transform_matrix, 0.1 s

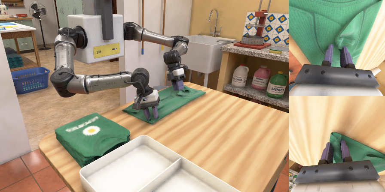R 648 -214 27, 26 15 -95, -82 -48 -30, 24. L 564 116 33, 37 -2 -93, 90 -23 36, 24. Base. Camera 1153 -830 482, -61 68 -42, 74 67 1
right matrix: 0.505 -0.822 0.262 0.648 -0.863 -0.483 0.150 -0.214 0.003 -0.301 -0.954 0.027; gripper: 0.024
left matrix: 0.224 0.902 0.368 0.564 0.972 -0.232 -0.024 0.116 0.063 0.363 -0.929 0.033; gripper: 0.024
base: 0.000 0.000 0.000

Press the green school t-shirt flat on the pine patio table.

right matrix: 0.498 -0.831 0.250 0.646 -0.867 -0.480 0.131 -0.215 0.011 -0.282 -0.959 0.030
left matrix: 0.225 0.905 0.360 0.563 0.972 -0.232 -0.024 0.116 0.062 0.356 -0.933 0.036
